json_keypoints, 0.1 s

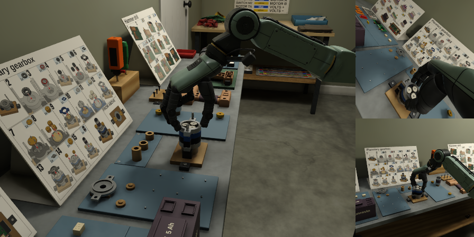R 572 -61 88, -1 0 -100, 100 -7 -1, 49, tips 20 20 149, 30 88 150, 8 88 150, -13 51 67. Camera 753 659 437, -19 -89 -42, -98 21 0
{"arm": {"points": [572.5, -61.2, 208.3, 537.5, -58.3, 88.5, 606.0, -63.2, 88.1], "thumb": [20.0, 20.0, 148.9], "index": [30.4, 87.6, 149.8], "middle": [8.4, 88.0, 149.6], "ring": [-13.4, 51.3, 67.4]}}

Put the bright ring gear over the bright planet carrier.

{"arm": {"points": [572.4, -61.1, 208.5, 544.9, -58.8, 88.7, 598.5, -62.6, 88.4], "thumb": [20.0, 28.0, 147.9], "index": [30.4, 84.1, 149.3], "middle": [8.4, 84.5, 149.1], "ring": [-13.3, 50.5, 68.0]}}
